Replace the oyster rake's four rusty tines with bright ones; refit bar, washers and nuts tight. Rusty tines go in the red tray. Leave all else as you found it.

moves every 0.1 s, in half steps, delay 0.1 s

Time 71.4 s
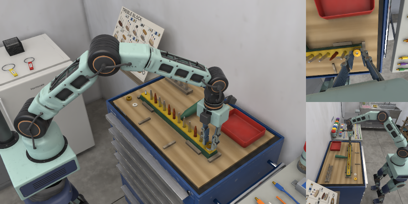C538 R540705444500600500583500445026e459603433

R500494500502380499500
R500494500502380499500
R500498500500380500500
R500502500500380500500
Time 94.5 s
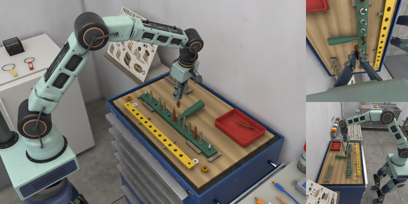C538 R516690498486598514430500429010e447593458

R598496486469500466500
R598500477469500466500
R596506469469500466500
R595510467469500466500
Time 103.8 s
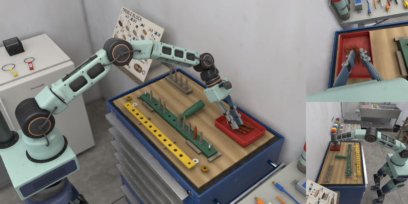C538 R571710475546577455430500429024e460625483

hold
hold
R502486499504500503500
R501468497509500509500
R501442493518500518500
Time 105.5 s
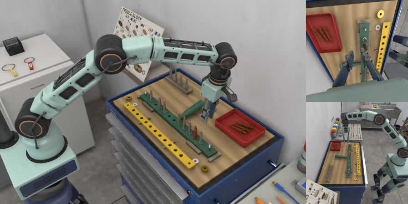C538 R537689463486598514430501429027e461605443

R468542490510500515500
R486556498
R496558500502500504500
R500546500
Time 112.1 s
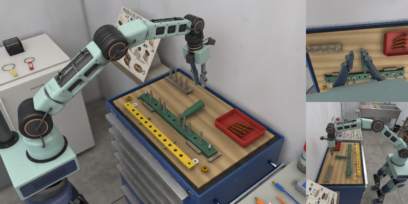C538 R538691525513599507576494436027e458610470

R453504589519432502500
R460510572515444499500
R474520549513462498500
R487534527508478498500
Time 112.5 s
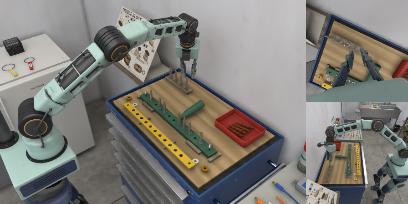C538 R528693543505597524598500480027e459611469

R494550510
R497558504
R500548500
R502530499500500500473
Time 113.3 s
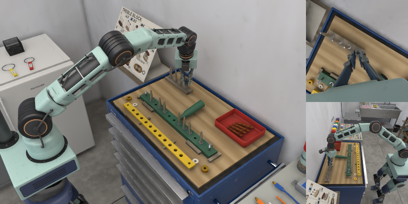C538 R527706545504597525599500484011e462615469

hold
hold
hold
R500484500
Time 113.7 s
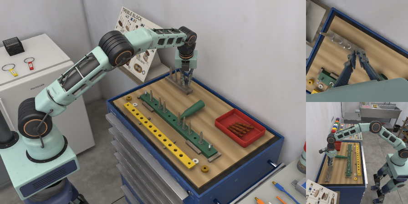C538 R527706545504597525599500483010e462615469

R498468496
R489456492e491476482
R476454483
R449464461500492500500
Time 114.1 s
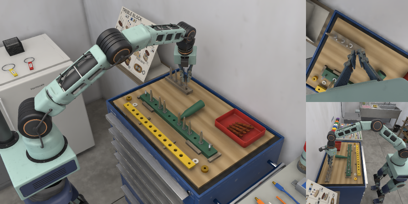C538 R525699544505597525599500483010e460612467

R422480443500482500500
R407492428498468501500
R405496425499456503500
R413500430499460503500
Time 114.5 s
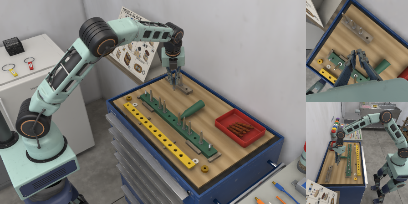C538 R506695529500597526600499505010e450595451

R421502437499472503500
R429508449499484503500
R444514461
R466520477
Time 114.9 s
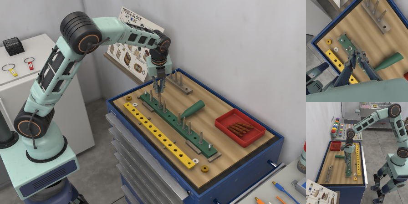C538 R492696518496596526598499518010e443588443

R486520489
R496512497
R500504500
hold
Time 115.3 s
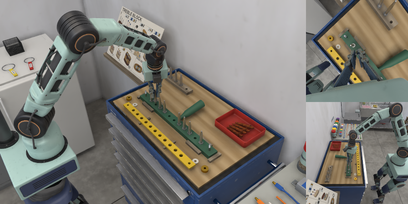C538 R489699516495597526598500518010e442587442

hold
R500506500
R500512500
R500518500
R502522499
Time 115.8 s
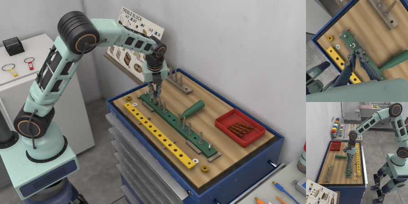C538 R489701516495596526598500518010e442587442

R502520499
R500514500
hold
hold
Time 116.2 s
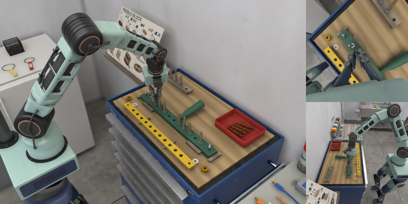C538 R489705515495597526598500518010e444589443

R500502500
hold
R500502500500500500513
hold
hold
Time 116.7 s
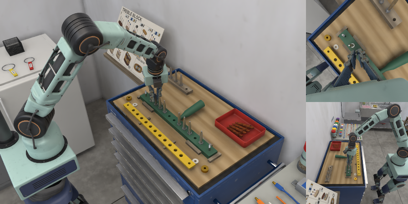C538 R489705515495596526598500518016e444589443

hold
hold
hold
R500492500
R500478500
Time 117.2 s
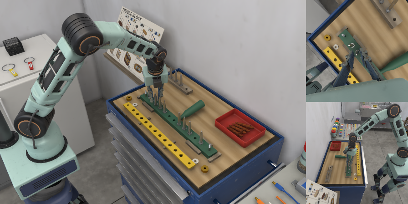C538 R489705515495597526598500518024e444588443

R500460500
R500442500
R510440511498502501503
R525454532498508501500
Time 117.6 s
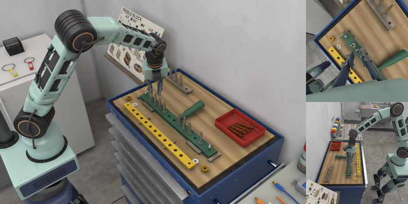C538 R490694516496597526598500517024e440585442

R547474557500514500500
R566492576500520500500
R576498587500524500500
R579502594500526500500
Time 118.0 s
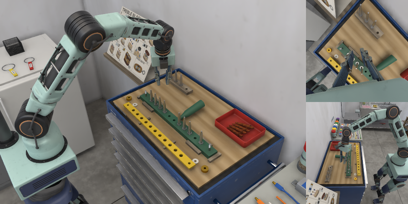C538 R503690532498597525600501504027e448593453

R578502591502526499500
R572504584502524499500
R561514567501520497500
R543530550503514496500
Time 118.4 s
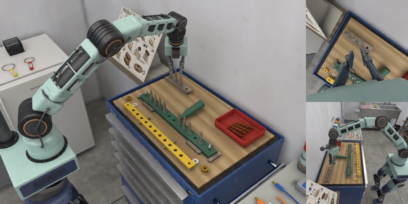C538 R518692550502597525599501487027e456608470

R525546528503508496500
R512560510e518528504
R503558501
R500542500
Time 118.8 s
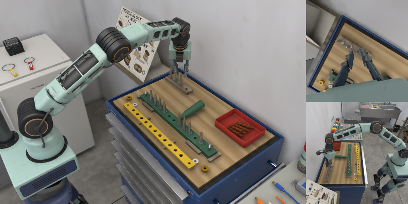C538 R521703553504597525599500484027e460615473

R500520500502500499473
hold
hold
R500500500
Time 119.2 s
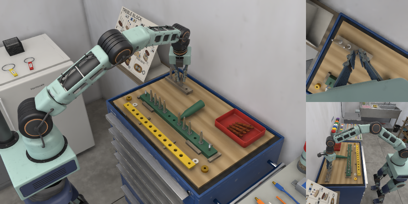C538 R521706553504597526599500484011e460615473

R500500500
hold
hold
hold
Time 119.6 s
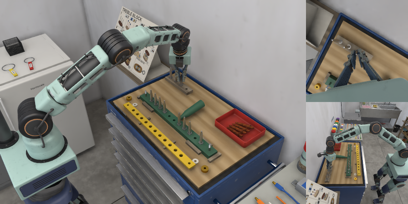C538 R521706553505596526599500484010e460615473

R500484500
R499466498
R495442494
R488430486
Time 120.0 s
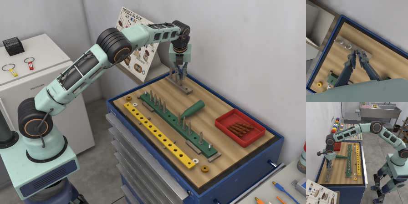C538 R521701553505596526599500484010e460614472

R476440465498498501500
R466464441498496501500
R471484412500488500500
R482492390498480501500
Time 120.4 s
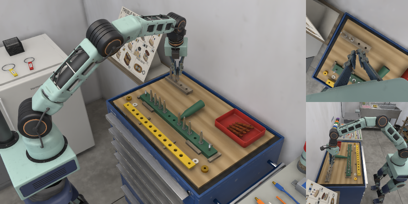C538 R515690544505597526599499486010e455603465

R494498378499472503500
R497500376499470503500
R497504380498472501500
R493506389498474501500
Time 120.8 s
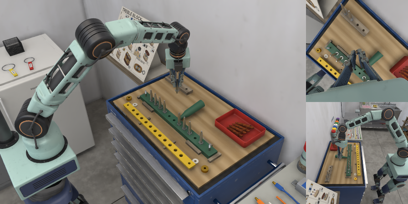C538 R514690517499597526600500505010e451595447

R480512407498480501500
R466518430500488500500
R456528448498494501500
R458534465
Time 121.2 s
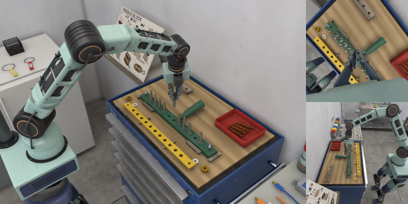C538 R507694498496597526598499518010e445589434

R472532481
R489524492
R497514499
R500506500
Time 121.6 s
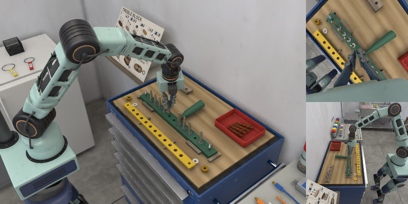C538 R504699495495597525598500518010e444589432

hold
hold
R502504499
R502510499
R502518499
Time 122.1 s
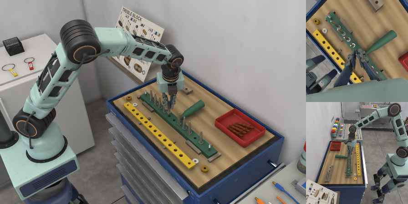C538 R504700495495597525598500518010e445589432

R500522500
R500520500
R500514500
hold
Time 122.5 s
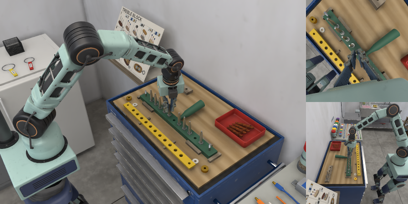C538 R504704495495597525598500518010e447591433

R500502500
hold
hold
R500502500500500500513
hold
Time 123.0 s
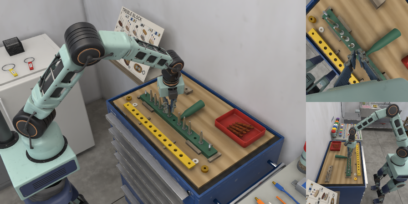C538 R504705495495597525598500518010e447591433

hold
hold
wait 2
R500492500
R500480500
